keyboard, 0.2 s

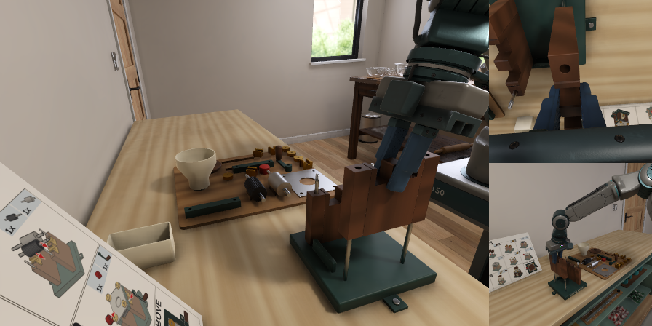R 179 160 309, -31 95 -9, 28 0 -96, 20. Base. Camera 342, -2 39 92, 100 6 0

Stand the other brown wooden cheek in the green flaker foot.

> d1 f31 x10
